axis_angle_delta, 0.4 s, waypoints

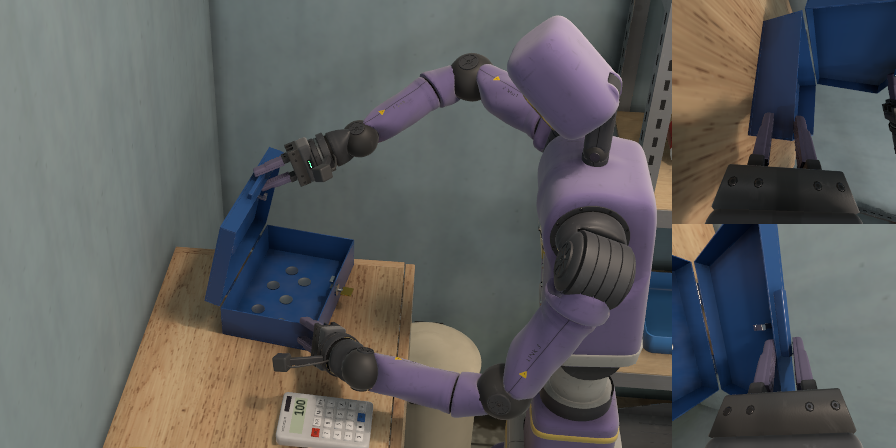R 555 -179 235, 90 32 -30, 34 -6 94, 19. L 460 1 52, 59 -75 -30, -7 -42 91, 23. Camera 273 1360 1289, 8 -80 -59, -99 -10 0

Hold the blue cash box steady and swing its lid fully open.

right position: 5.2 -0.9 0.0; rotation: 0.20 0.98 -0.07 6.9; gripper: 0.9
left position: 0.0 0.0 -0.3; rotation: 0.46 0.87 -0.18 0.4; gripper: 2.2
